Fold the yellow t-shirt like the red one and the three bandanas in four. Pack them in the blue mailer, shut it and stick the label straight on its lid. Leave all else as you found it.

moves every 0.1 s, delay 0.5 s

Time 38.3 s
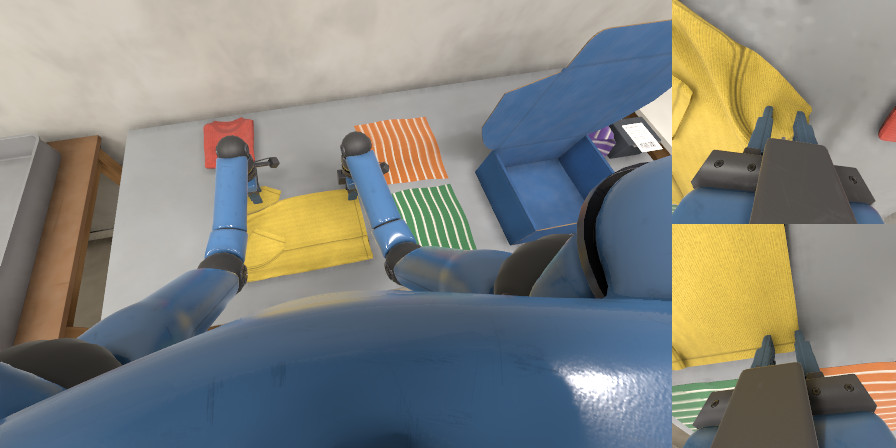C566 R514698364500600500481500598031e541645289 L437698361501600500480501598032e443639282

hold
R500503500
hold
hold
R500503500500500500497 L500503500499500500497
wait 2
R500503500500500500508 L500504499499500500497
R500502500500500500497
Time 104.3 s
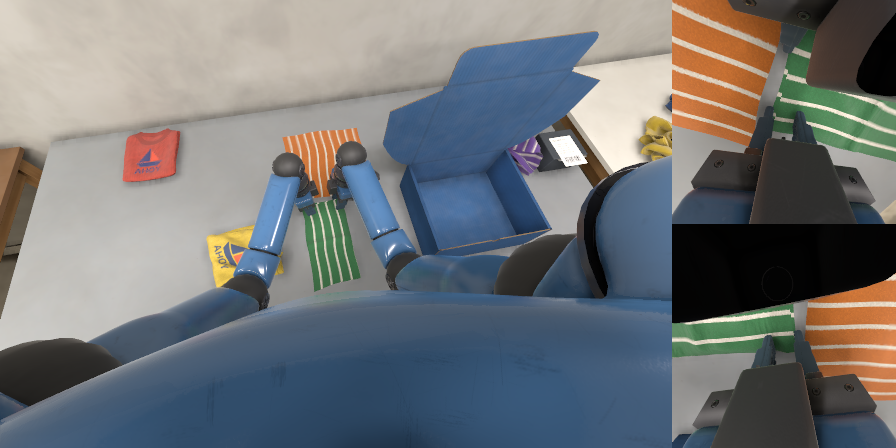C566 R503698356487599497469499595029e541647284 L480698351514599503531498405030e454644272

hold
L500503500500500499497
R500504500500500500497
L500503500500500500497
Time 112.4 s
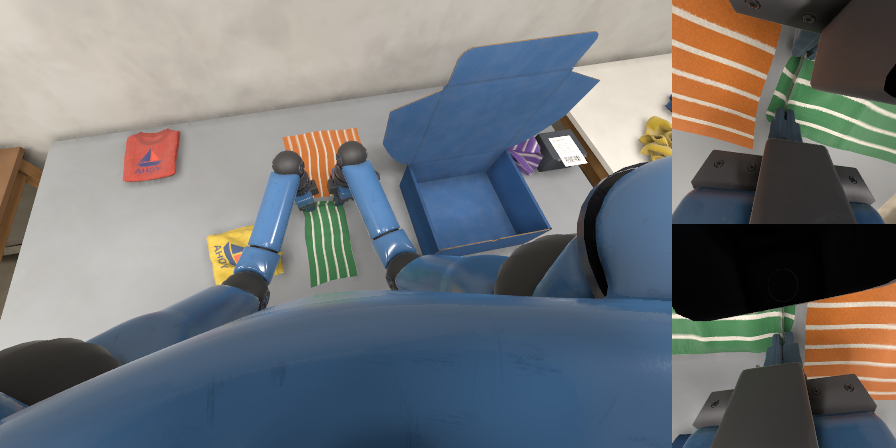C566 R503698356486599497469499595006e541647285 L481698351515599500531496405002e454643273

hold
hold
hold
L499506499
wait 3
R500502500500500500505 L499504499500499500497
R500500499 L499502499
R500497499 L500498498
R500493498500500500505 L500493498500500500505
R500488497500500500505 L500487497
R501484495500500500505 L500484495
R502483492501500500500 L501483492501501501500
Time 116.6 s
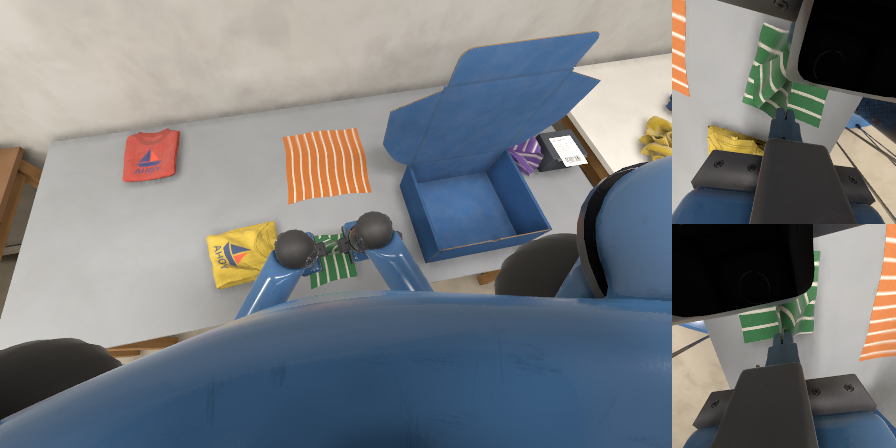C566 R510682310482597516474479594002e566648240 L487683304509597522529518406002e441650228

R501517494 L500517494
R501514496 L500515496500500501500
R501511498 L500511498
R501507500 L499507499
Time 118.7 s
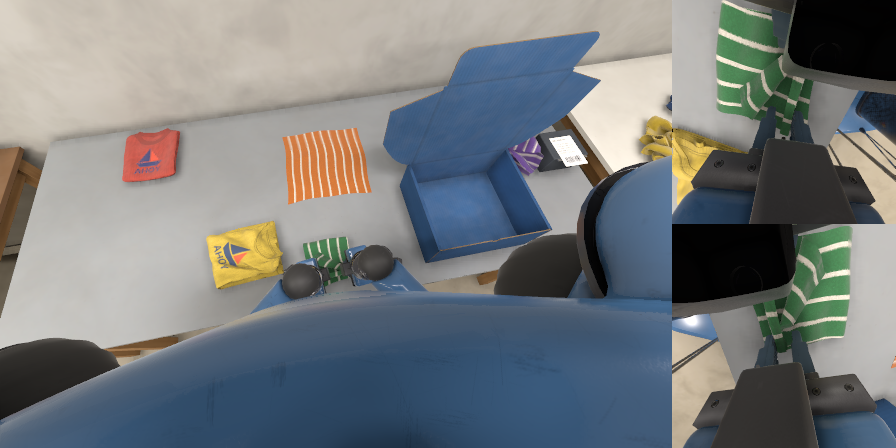C566 R511696301481596520475475594024e578643231 L488696294508596526528523407024e431648219

R513493515500497498500 L482490502499500500500
R512494515500498498500 L483492502499500500500
R511495513500498498500 L485494502
R507497509500498499500 L490495502
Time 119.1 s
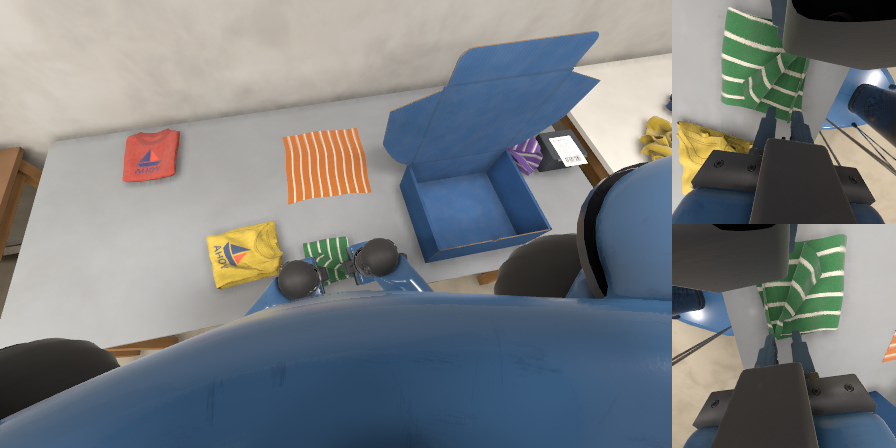C566 R513687300483597516471480594024e576643232 L487688291509597522528519406024e431648219

R504498505 L495497501
R502499502 L498499500
L499500500
hold
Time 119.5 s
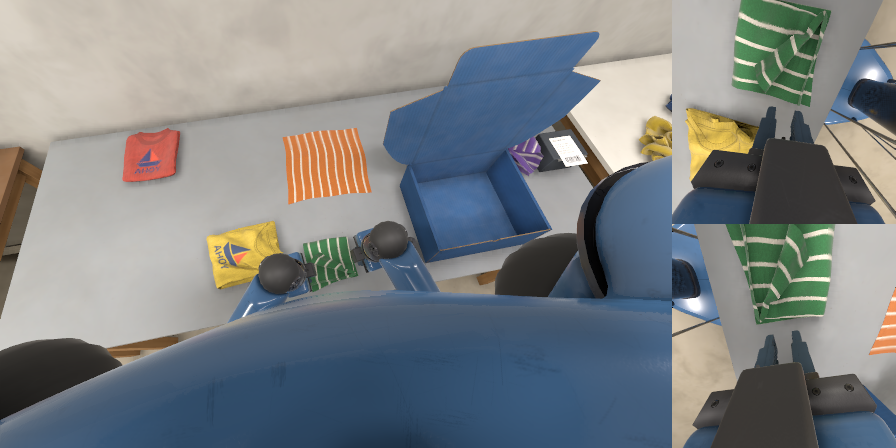C566 R519683306486598515466481592024e569645232 L480684292510597520528517406024e433647215

L500500500499500500500
hold
hold
L501500502500500500495
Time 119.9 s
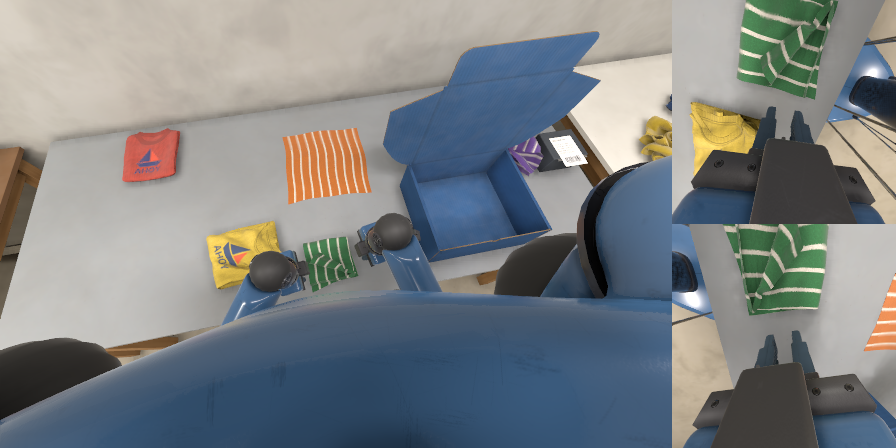C566 R521682309486598514464481592024e566646232 L477683293510597520528517406024e433647214

L502500504500501500500
L504500507
L505500511499501500500
L507501514498502501495
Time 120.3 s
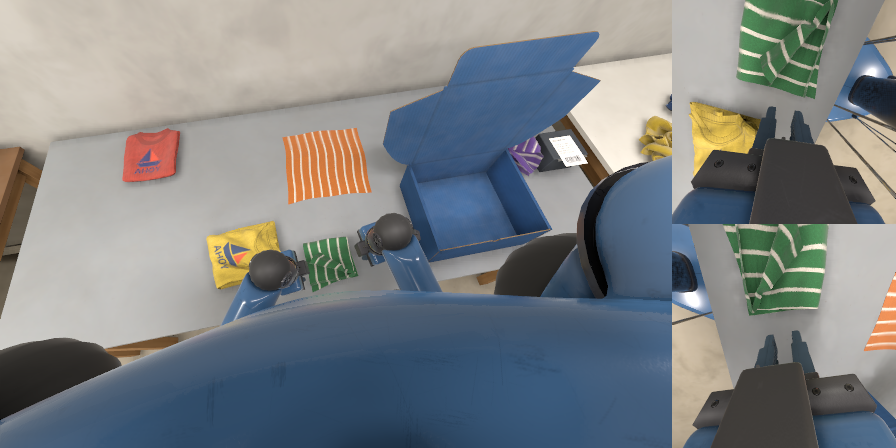C566 R521682309486598515464481592024e566646232 L477683293510598519528516405024e434647214

R500500501 L508501516498502501500
L508501516498502500496
L507502516498502500500
L508502516498502500500
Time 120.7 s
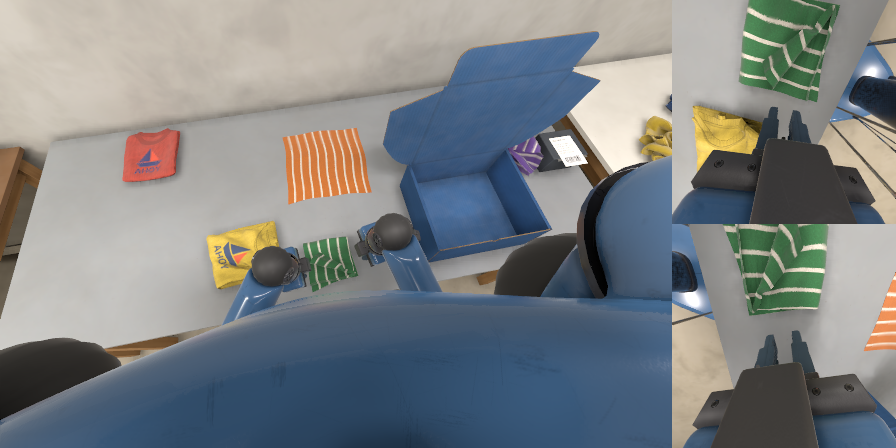C566 R521682309486598515464481592024e566646233 L478683295510598519527516405019e435648216

L508502516498502500500
L508503516498502501500
L507504516497502501500
L507504515497503501503
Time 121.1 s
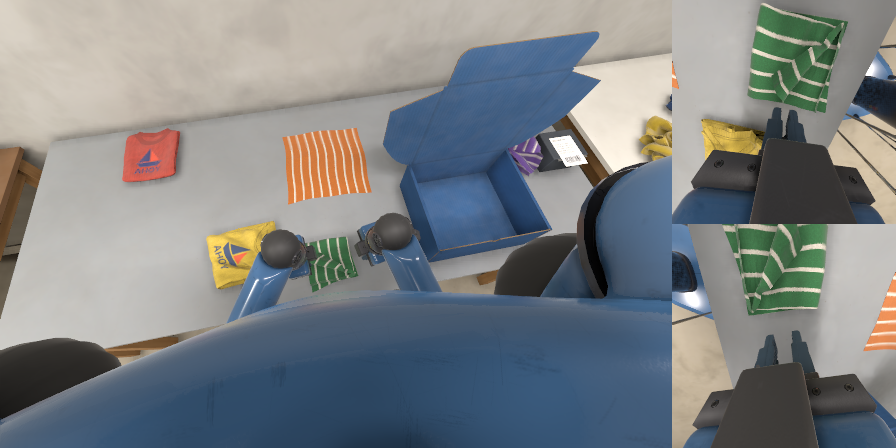C566 R521682309486598515465481592024e566646232 L481683302510598515524513404010e440650224

L507505515497503500503
L507508513497503500503
L507510512497503500503
L506513510498503500496
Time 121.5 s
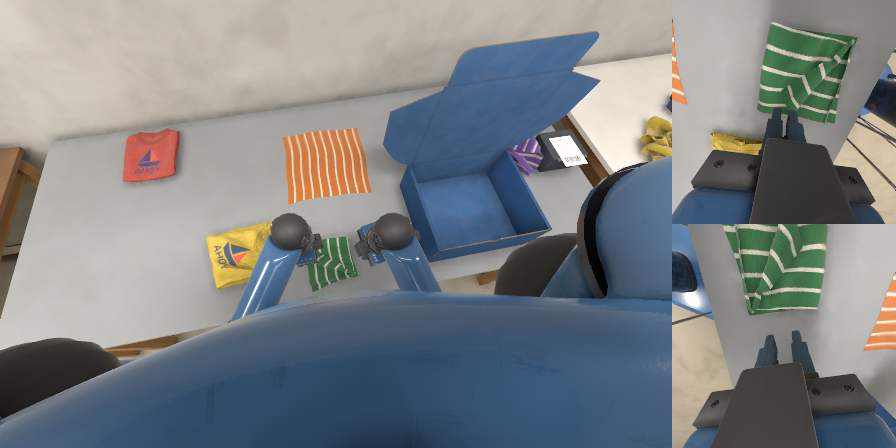C566 R521682309486598515465481592024e566646233 L485685309509599512521509403010e444651233

L504515508498502500500
L503516506498502499500
L502516502498502499500
L500512494
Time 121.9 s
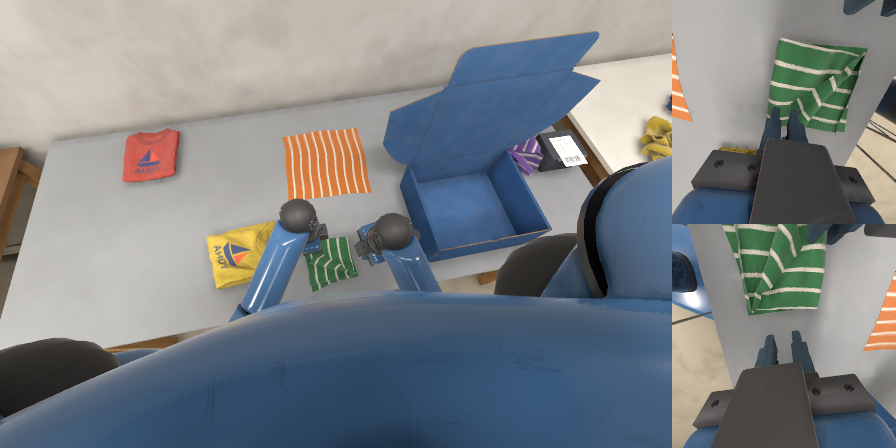C566 R521682309486598515465481592024e566646233 L487687315509599507517505402013e449651242

L498508487500501500497
L498506483
L498502482500500500508
L498500481
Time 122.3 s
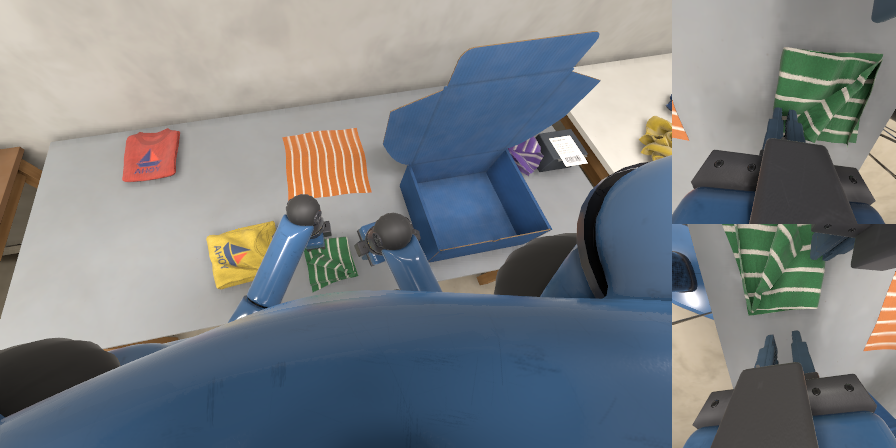C566 R521682309486598515465481592024e566646232 L489695319510599502513501401008e450650246

L498500481
L499500481
L499500481
L498500481
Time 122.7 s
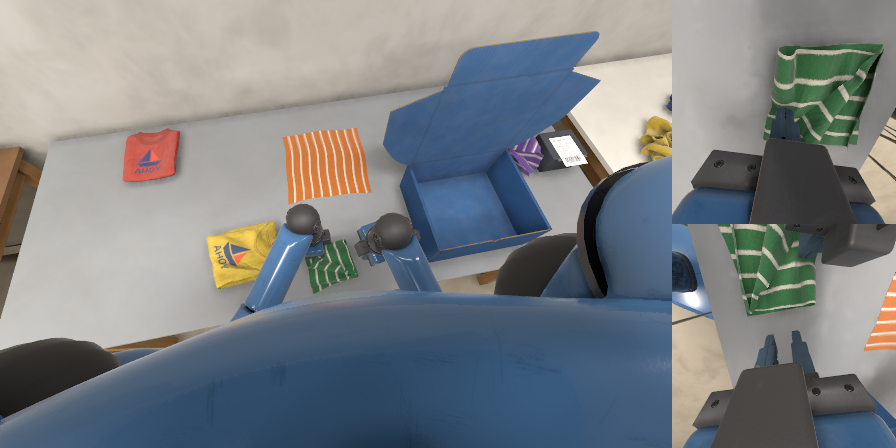C566 R521682309486598515464481592024e566646233 L489698313510599502512501401000e449651242

L498500481
L499500481
L499500482
L500500482
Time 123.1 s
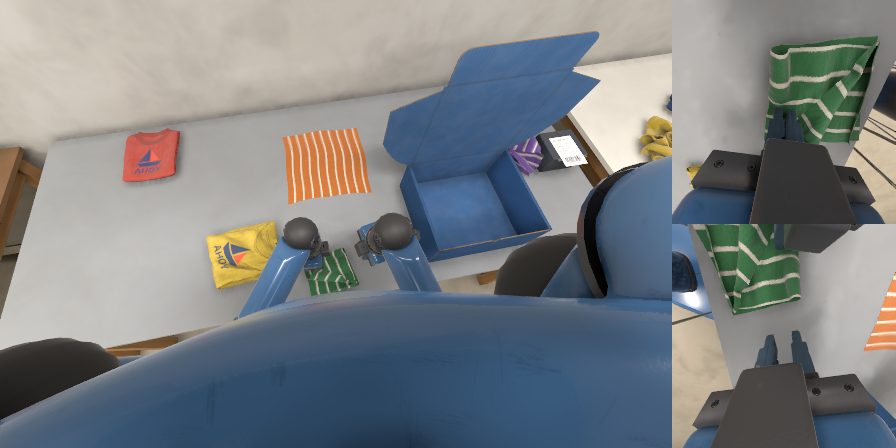C566 R521682309486598515465481592024e566646233 L488698306510599502512501401006e445651235

L500500481
L499500481
L499500482
L497500482500500500500
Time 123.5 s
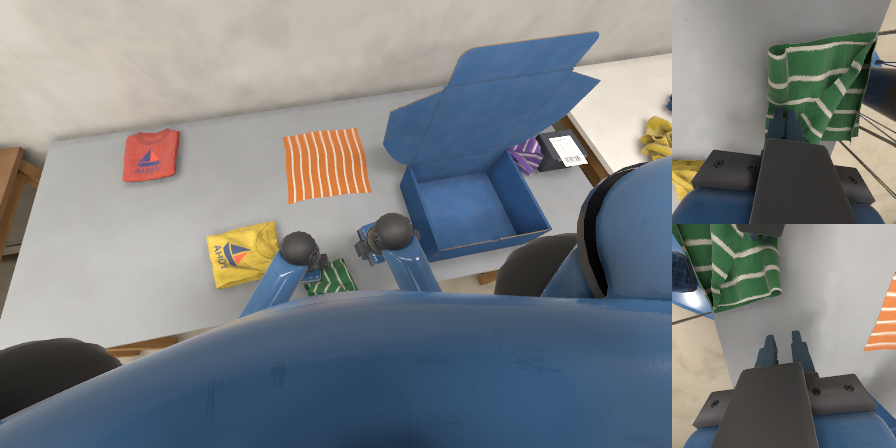C566 R521682309486598515464481592024e566646233 L488698298510600502512501401006e441650229

L495499483501500500500
L492495487503500500500
L491489491504500501500
L491486493503500501500
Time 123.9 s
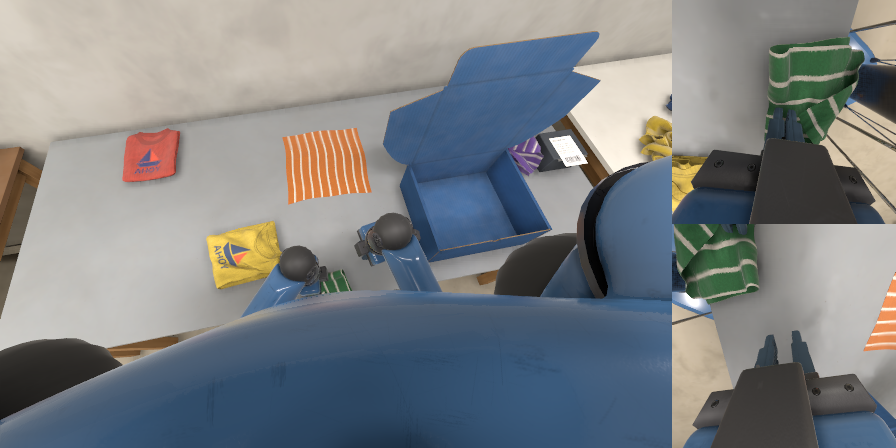C566 R521682309486598515465481592024e566646233 L487698288510600502512501401006e437649223

L493484495503500501500
L494485497
L495487498502500500500
L495491498
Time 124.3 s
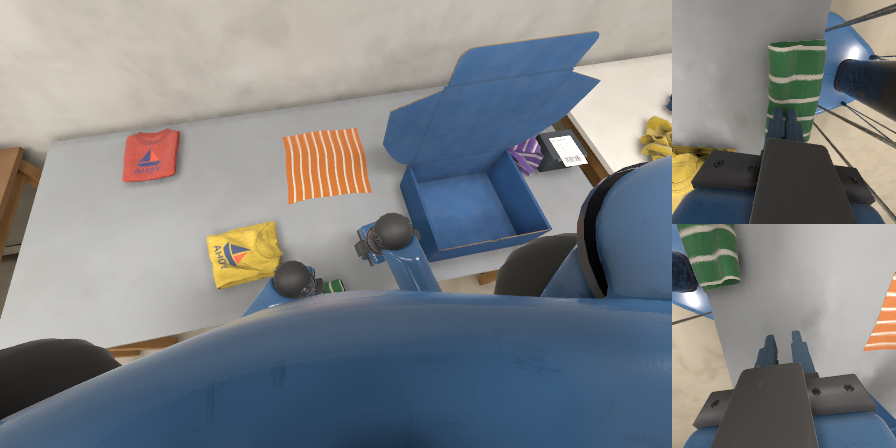C566 R521682309486598515464481592024e566646233 L485696282510599505512504401007e431647217

L497495499501500500500
hold
hold
hold
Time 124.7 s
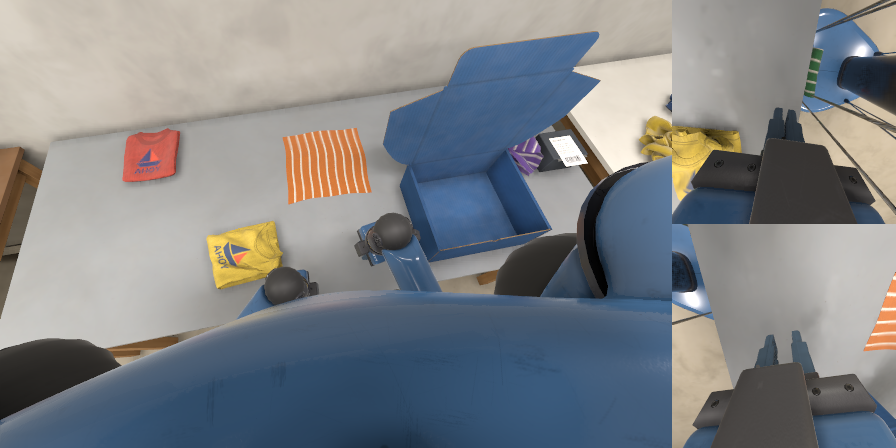C566 R521682309486598515465481592024e566646233 L482689280508599509512508401007e428646214

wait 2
B495500500
B487500500
B478500500
B469500500
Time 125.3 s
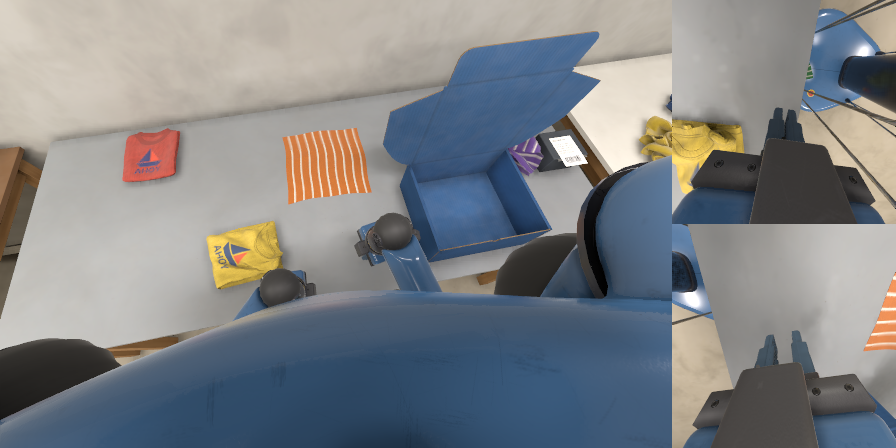C566 R521682309486598515465481592024e566646233 L480688280508599510512509401007e427645212

B460500500
B453500500
B447500500
B442500500
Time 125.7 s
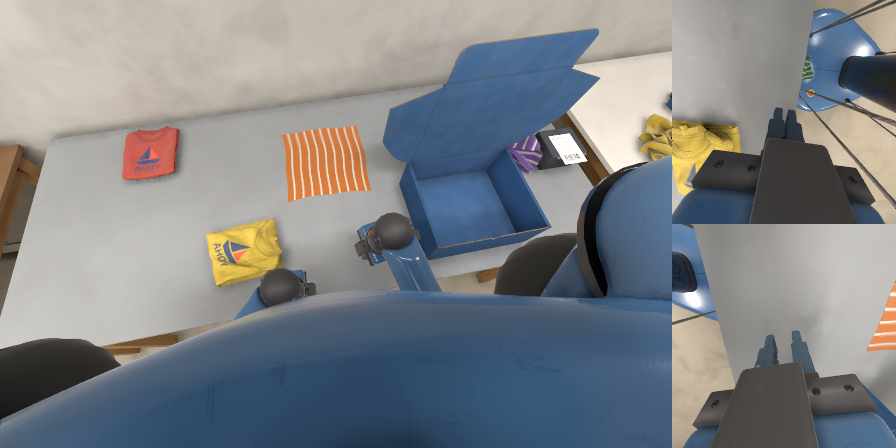C567 R522682308486598514464482592024e566646232 L481688279509599510512509401007e427645212

B438500500
B434500500
B432500500
B432500500
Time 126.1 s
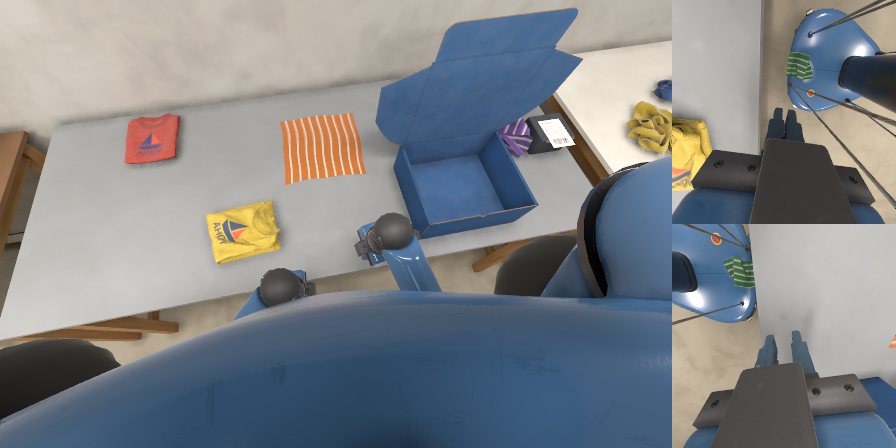C566 R521682309486598514464482592024e565646235 L481688280509599510512509401007e426645215

B433500500
B434500500
B437500499
B441500499
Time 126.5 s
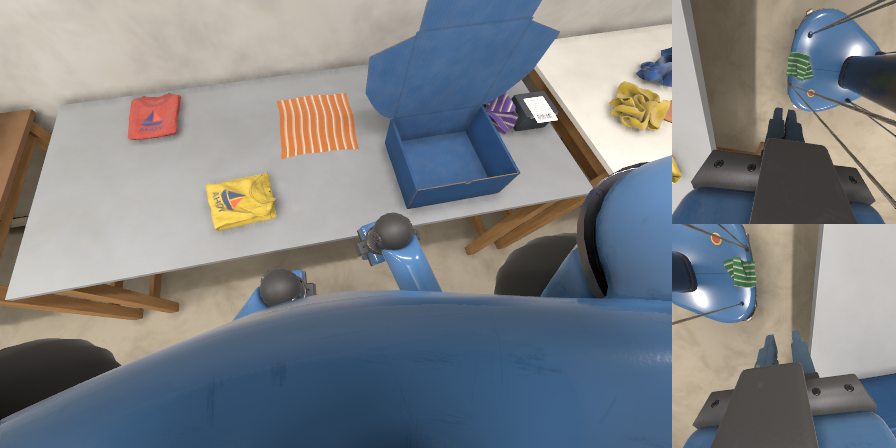C566 R521682309486598514464482592024e565646236 L481688280509599510512509401007e426645216

B446500500
B452500501
B460500500
B468500500
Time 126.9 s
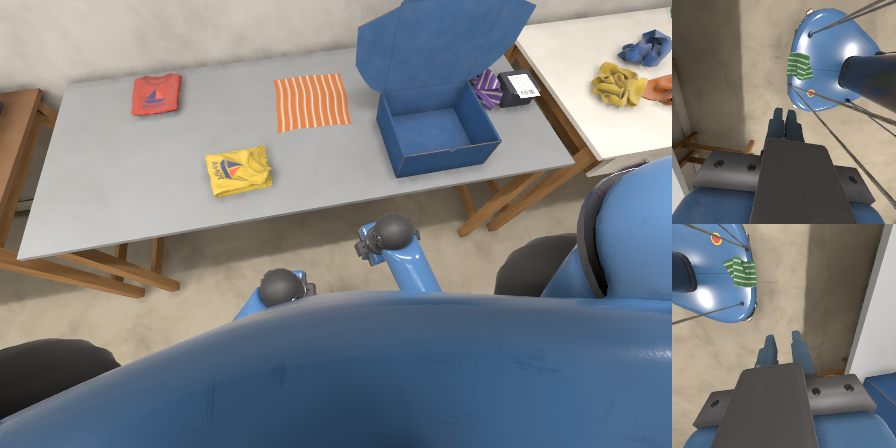C566 R521682309486598515465481592024e565646236 L481688280508599510512509401007e426645216

B476500500
B485500500
B494500500
hold
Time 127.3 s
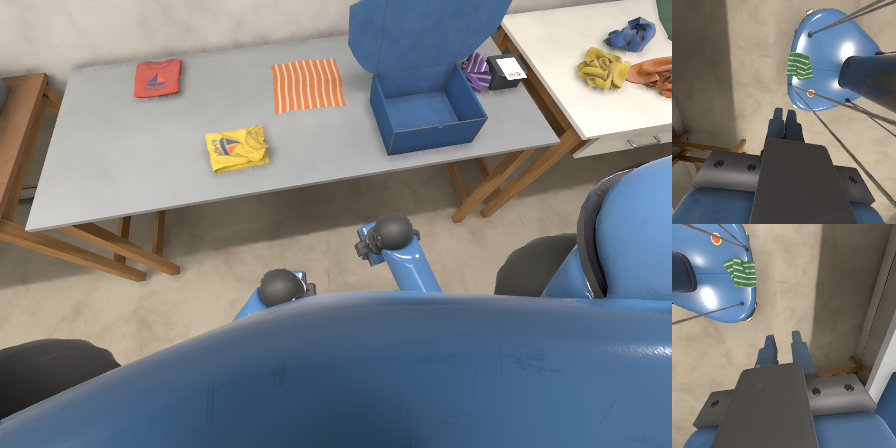C566 R521682310486598515465481592024e565646236 L480687280508599511512510401007e426645216

hold
R499503501500500500511 L498500502500500500524
R499506499500501499500 L497500502
R498511497499501499500 L494500503
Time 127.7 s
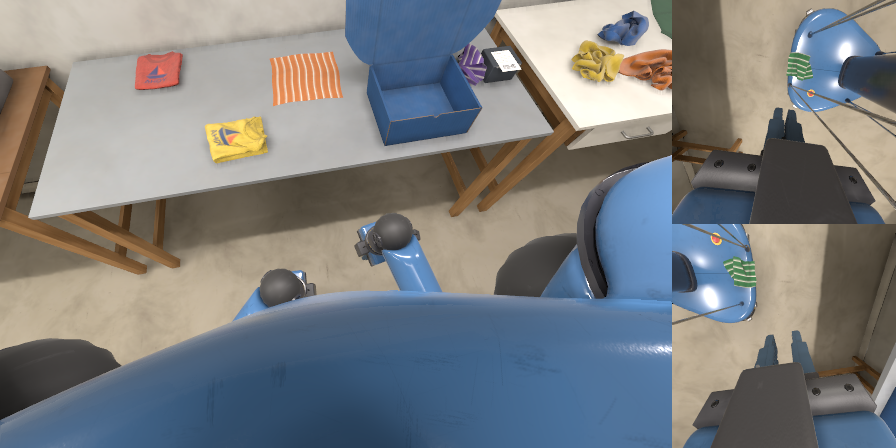C566 R521682310486598515465481592024e566646233 L480688280508599511512510401007e427645213

R496517497498502498500 L490500506499500500500
R494524497498503498500 L486502509499500501500
R492529497498503497500 L484503512
R492533496497504497500 L482503513499500501500
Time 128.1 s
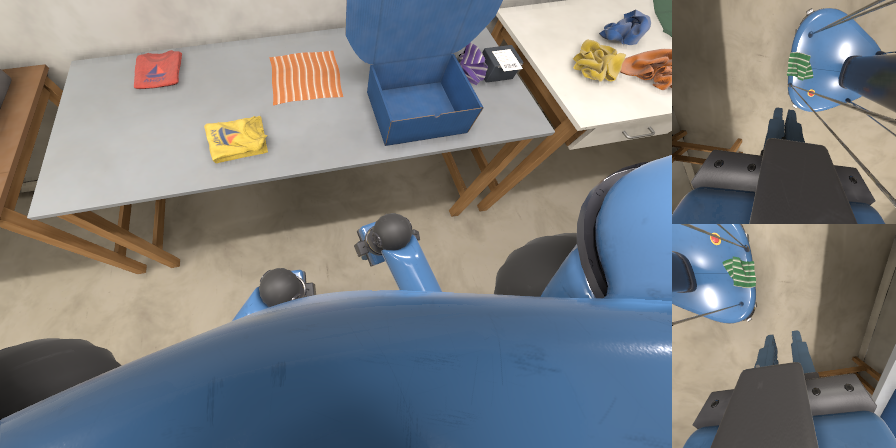C566 R521683309486598515465481592024e566646232 L480688280509599510512509401007e427645211

R491535495497504497500 L481504512
R491537494497504497500 L481505511499500501500
R491537493498504497500 L481505511
R491536494498503497500 L481505511499500501500
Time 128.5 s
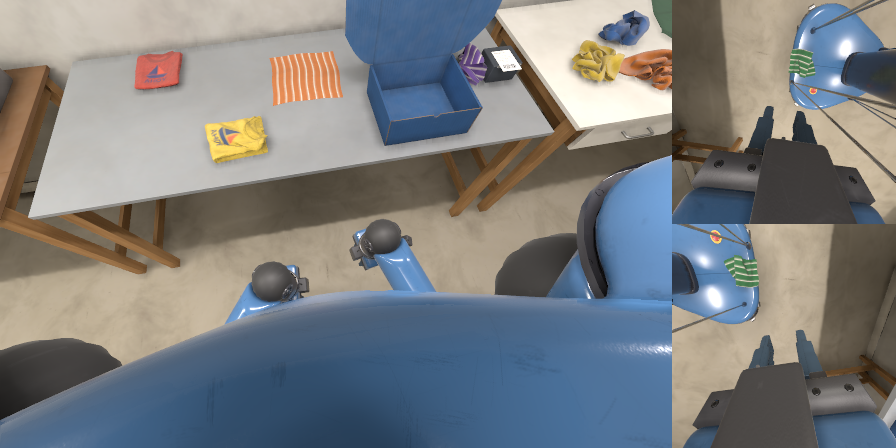C566 R519692308490599512467485593035e567646234 L475688283508599509512509401031e430646211

R491536493497503498500 L482506511499499502500
R491536492497502499500 L482507510498499502500
R491536491498501499500 L482507509498499502500
R491535489498502500500 L483507509498498502500
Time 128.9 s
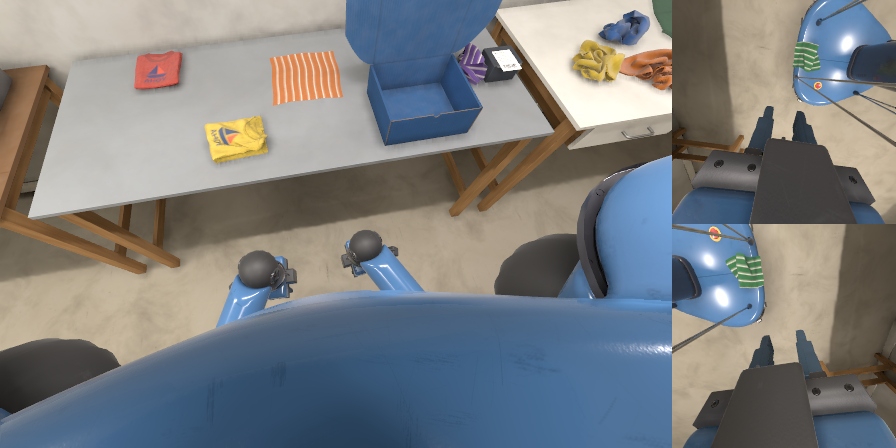C566 R515708306496600508473491596035e568647238 L467690289507599508512507401031e436646210

R492535487 L484509508498498502500
R493535486499501500500 L484509508498499502500
R492534486498501500500 L484509508498499502500
R493532486498501500500 L485509507
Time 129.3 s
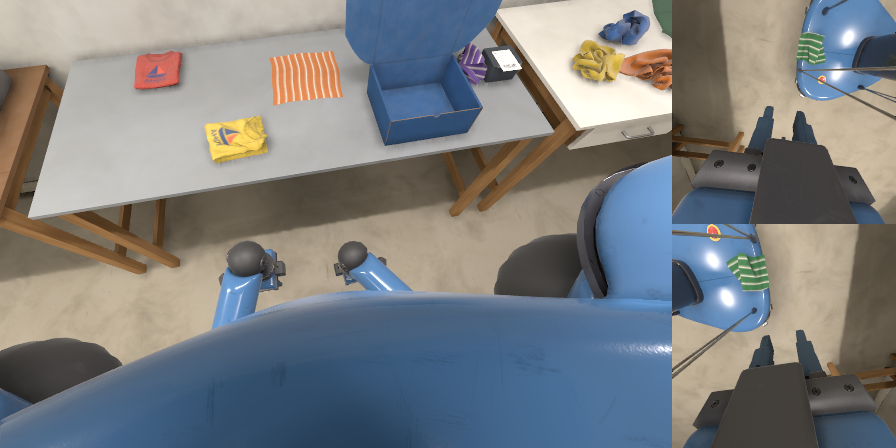C566 R511725302499600505476495597035e566648243 L459693293505600505513505401031e441647212

R494529488498501500500 L487509506499499501500
R495523489 L490507504499499502500
R496517491499501500500 L492505503499499502500
R498512494 L495504502
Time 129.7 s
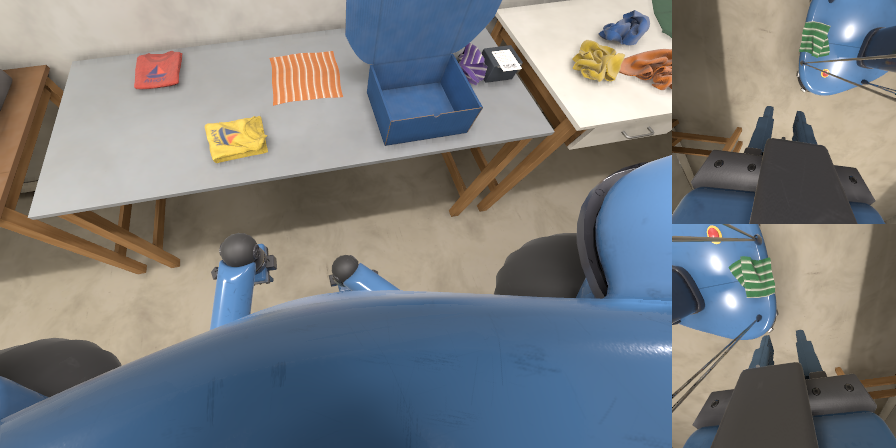C566 R507740297500600503478497598035e564649248 L451697297503600502515502401031e445649216

R498507497 L497502501
L499501501
hold
hold
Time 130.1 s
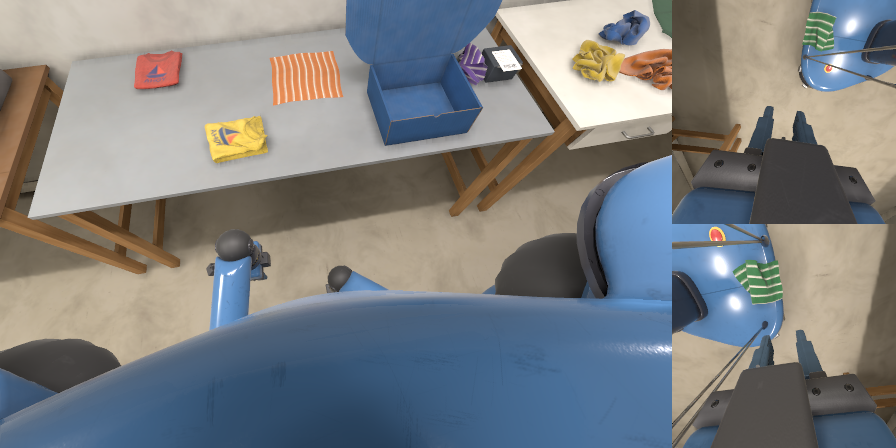C566 R505752291500600500479500598035e560650253 L446701299500600500516500401031e446649219

hold
hold
R500500500
R500503500 L500502500
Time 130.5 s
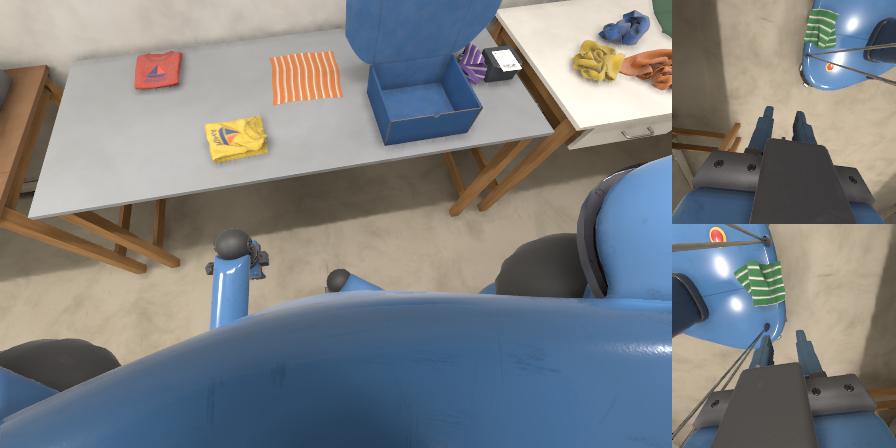C566 R504755290500600500480500598035e559651254 L445702300500600500517500401031e447649220

R500507500e500507500 L500507500e500507501
R500512500e501514499 L500512500e500514501
R500516500e502519499 L500516500e500519501
R500520500e500520500 L500520500e500520501
R500525500e498521501 L500525500e500521500
R500526500e497521502 L500526500e500521500
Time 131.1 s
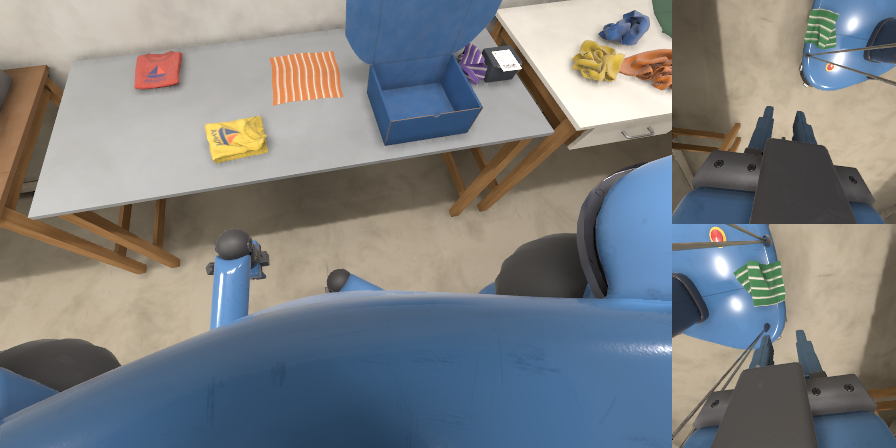C566 R504756290500600500480500598035e558650254 L445702300500600500516500401031e447649220

R500522500e499521500 L500522499e500521500
R500521500e500521500 L500521499e500521500
R500521500e500521500 L500521500e500521501
R500519500e501521500 L500520500e500521501
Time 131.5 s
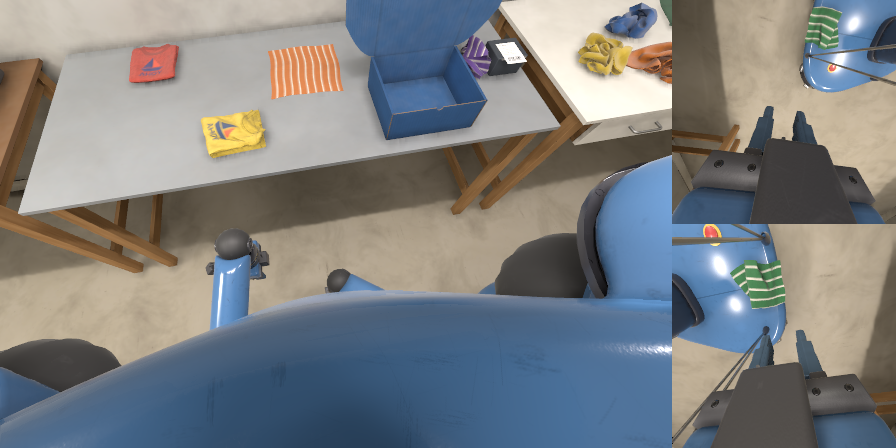C566 R504756290500600500480500598035e558649254 L445702300500600500516500401031e447648220

R500519500e501521499 L500519500e500521501
R500521500e500521500 L500521500e500521501
R500521500e499521500 L500521500e500521501
R500520500e500521500 L500520500e500521501
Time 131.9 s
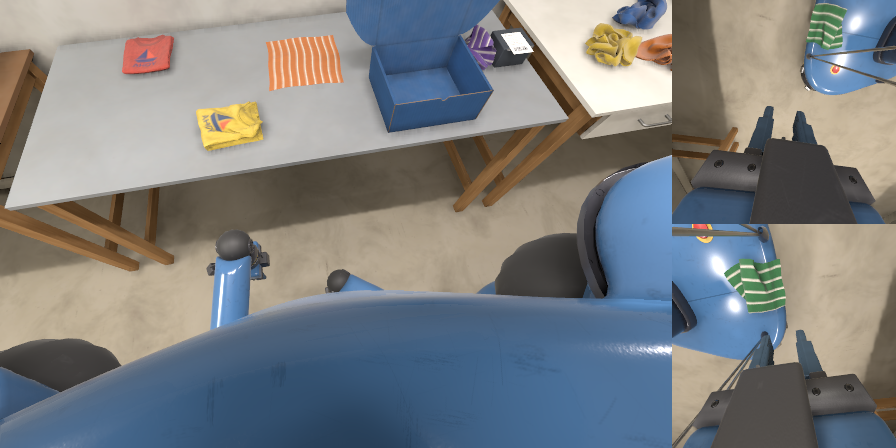C566 R505757290500600500480500598035e558650255 L445703300500600500516500401031e447648220

R500520500e501521500 L500520500e500521501
R500520500e500521500 L500520500e500521501
R500520500e500521500 L500520500e500521501
R500521500e500521500 L500521500e500521500
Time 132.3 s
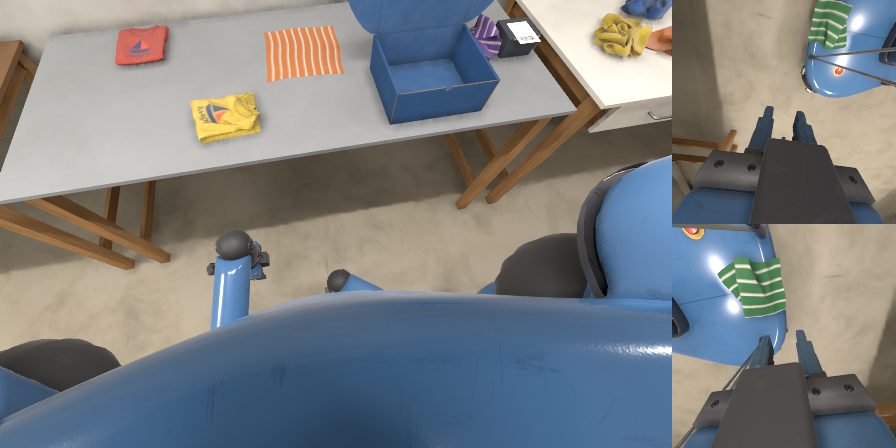C566 R504757290500600500480500598035e558650255 L445703300500600500517500401031e447648220

R500521500e500521500 L500521499e500521500
R500521500e500521500 L500521499e500521500
R500520500e500521500 L500520500e500521501
R500520500e500520500 L500520500e500521501
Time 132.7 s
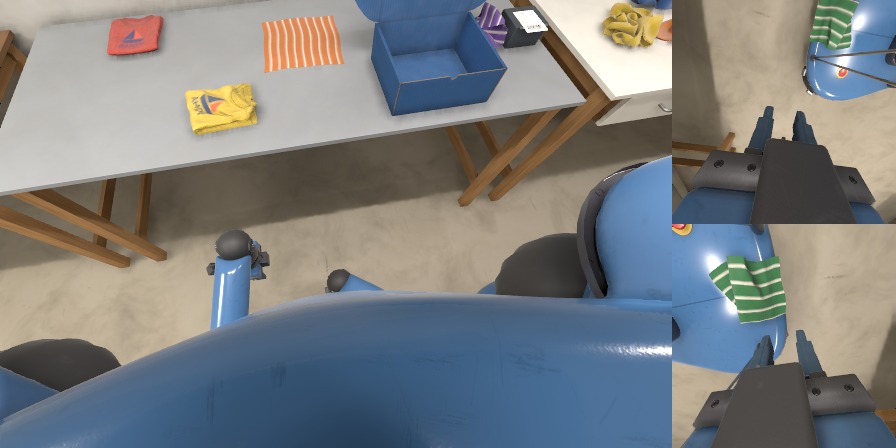C566 R504757290500600500480500598035e558651255 L445703300500600500516500401031e447649220

R500519500e501520499 L500519500e500520501
R500516500e503520498 L500516500e500520501
R500511500e503517498 L500511500e500517501
R500506500e502509499 L500506500e500510501
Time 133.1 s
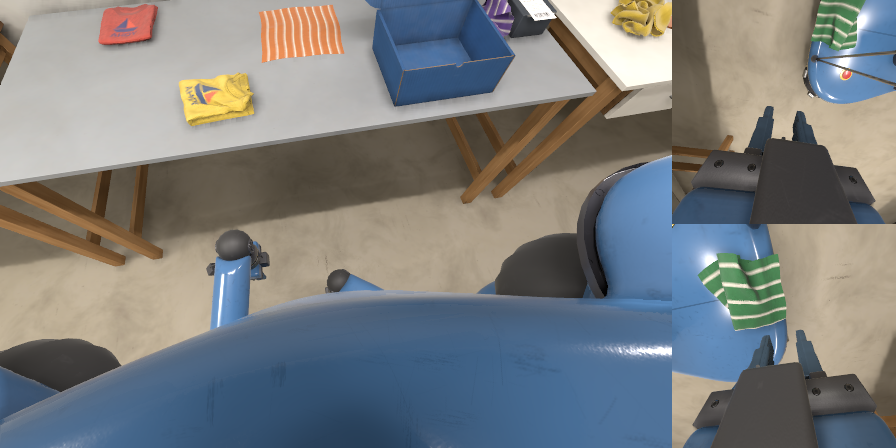C566 R504757290500600500480500598035e558651255 L445703300500600500516500401031e447649220

hold
hold
R501503499
R501506498
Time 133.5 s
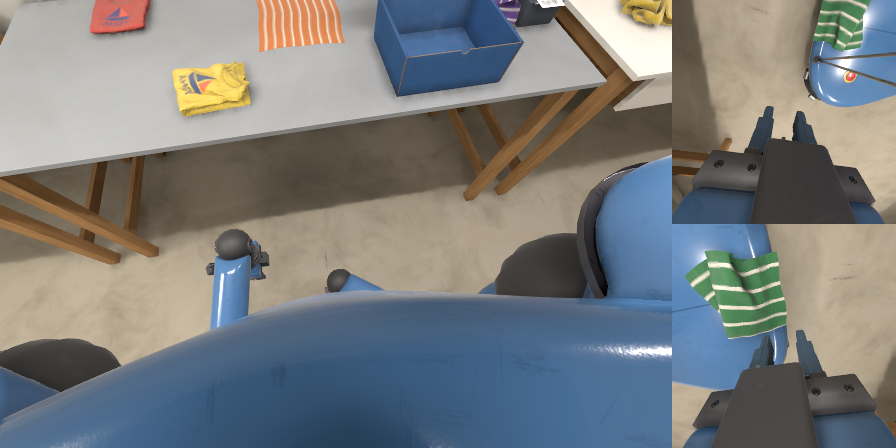C566 R504756290500600500480500598035e558651254 L445703300500600500516500401031e447649220

R501510497
R501513496
R501515496
R501515496
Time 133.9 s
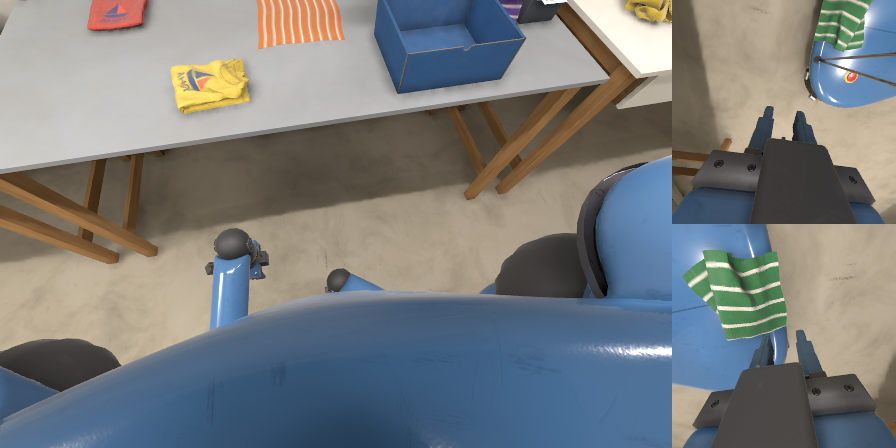C566 R504755290500600500480500598035e559651254 L445701300500600500517500401031e447649220

R502515496
R502515497
R501515498
R501515498
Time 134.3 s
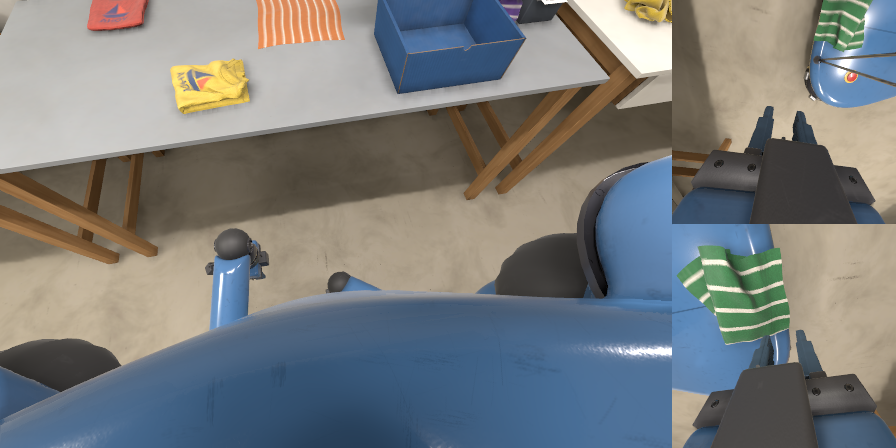C566 R505760289500600500480500598035e557651255 L445702300500600500516500401031e447649220

R500511499
R501507499
R500503500
hold
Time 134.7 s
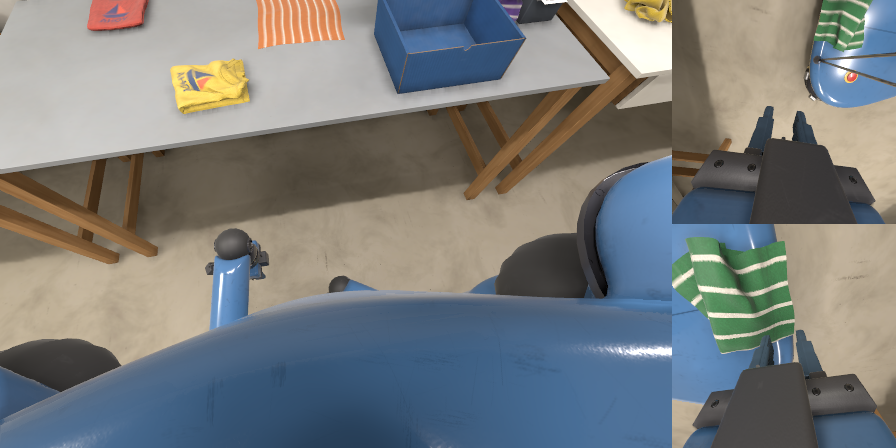C566 R505766288500600500480500598035e553651258 L445702300500600500516500401031e447649220

hold
hold
hold
hold
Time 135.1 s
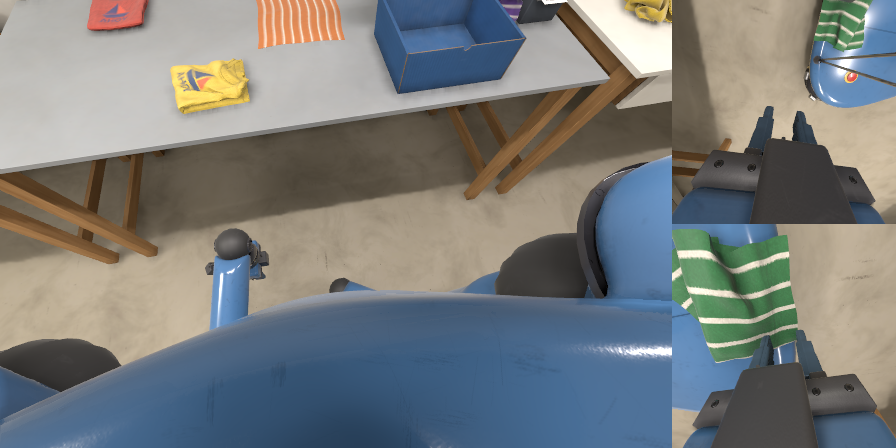C566 R506771287500600500480500598035e549651260 L445702300500600500516500401031e447649220

R501500499
hold
hold
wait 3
R500501500
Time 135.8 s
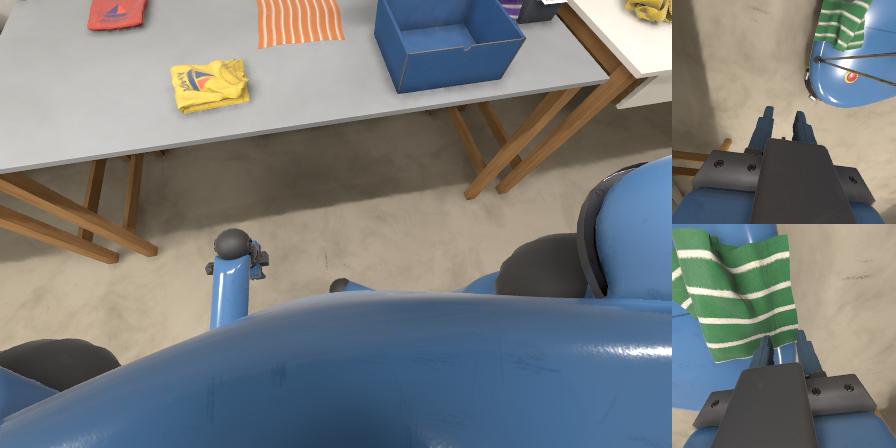C566 R506771287500600500480500598035e549651260 L445702300500600500516500401031e447649220

hold
hold
hold
R500500500
R500501500
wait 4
R500501500
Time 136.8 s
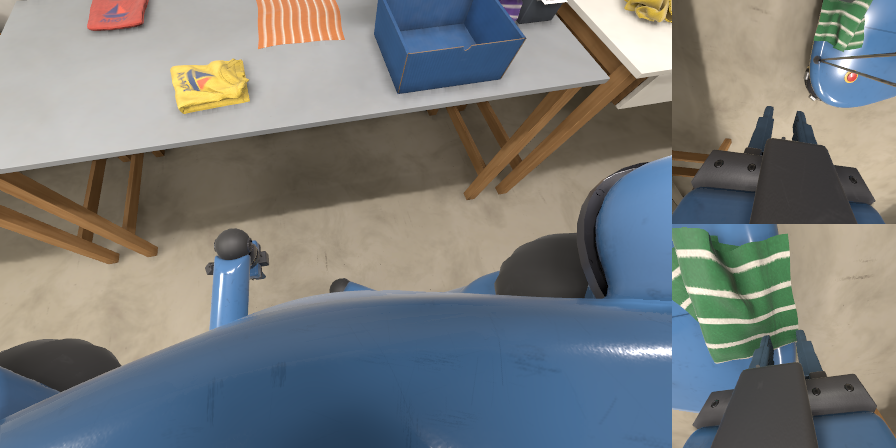C566 R506772287500600500480500598035e549651260 L445702300500600500516500401031e447649220

hold
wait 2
R500501500
hold
hold
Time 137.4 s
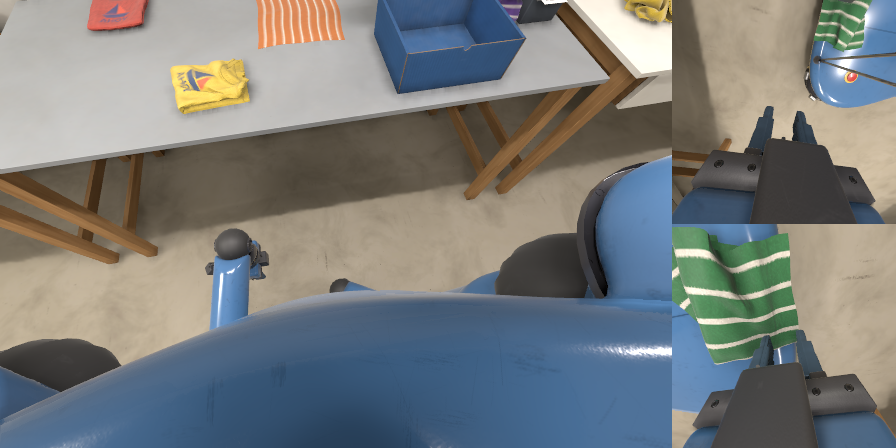C566 R506772287500600500480500598035e548651261 L445702300500600500516500401031e447649220

hold
R500501500
hold
hold
hold
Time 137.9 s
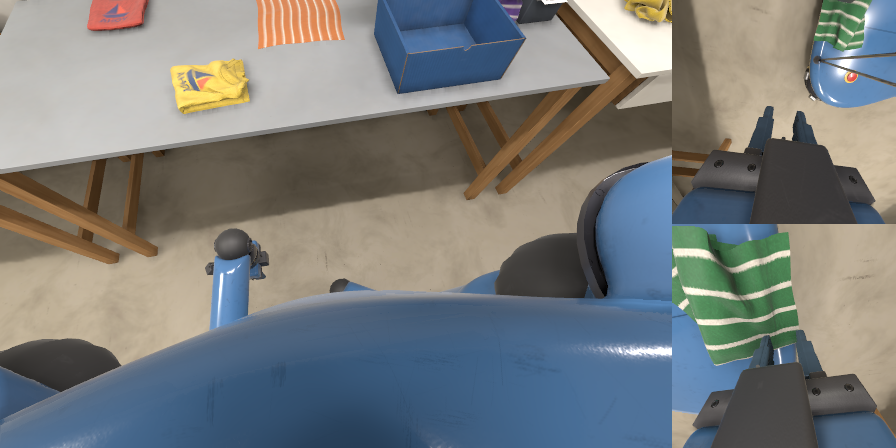C566 R506773287500600500480500598035e548651261 L445702300500600500516500401031e447649220

R500500500
hold
hold
R500501500
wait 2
R500501500
hold
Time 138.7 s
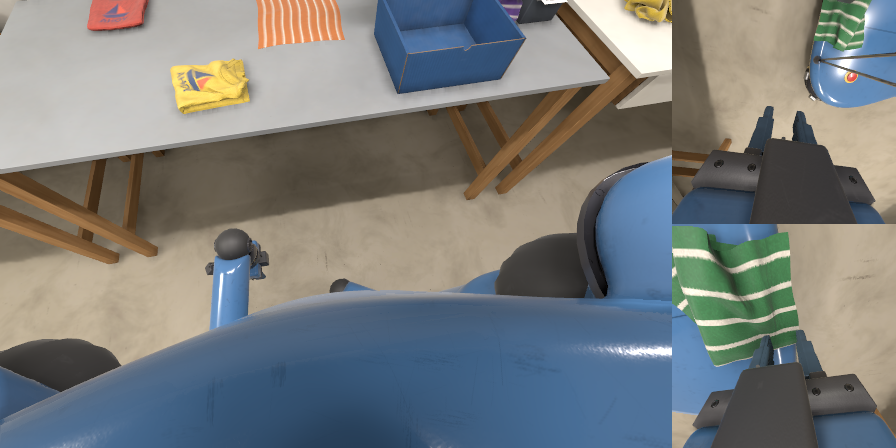C566 R506773287500600500480500598035e547651261 L445702300500600500516500401031e447649220

R500501500
hold
R500501500
hold
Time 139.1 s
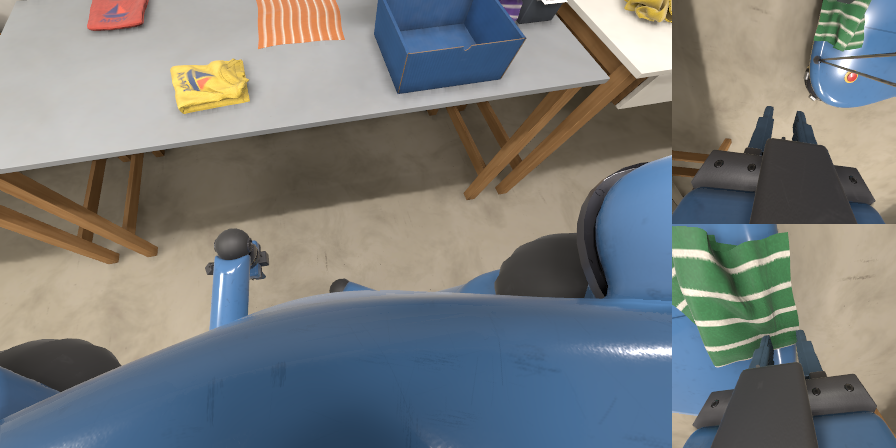C566 R506773287500600500480500598035e547651262 L445702300500600500516500401031e447649220

hold
hold
R500500500500500500497
R500500500500500500508
